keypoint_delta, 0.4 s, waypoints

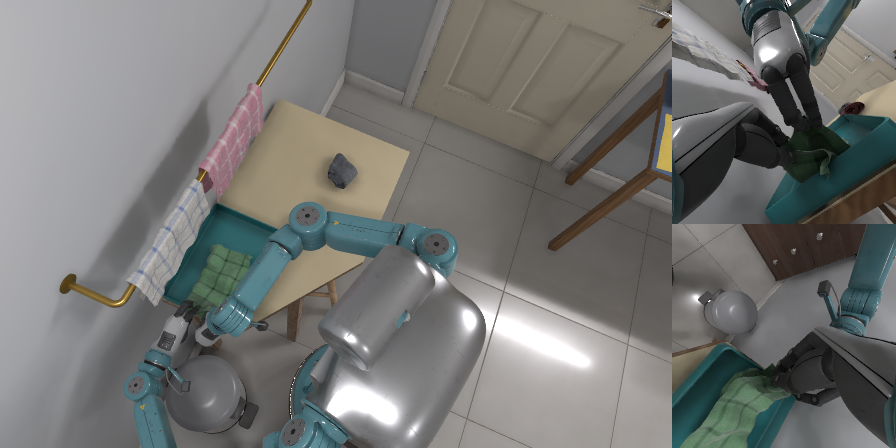R -192 1313 298, -12 78 61, -59 44 -67, 0, tips 15 39 125, 21 50 126, 4 47 126. L -245 1324 321, 25 63 74, -22 78 -59, 0, tips 14 -38 126, 22 -50 125, 4 -51 126. Base. Camera 2213, 9 91 40, 100 -10 0

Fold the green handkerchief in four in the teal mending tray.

R518476537488511486483511477t501513495i499490497m501496497 L516464540484535463489535475t502484495i498510497m500504498 B500500500
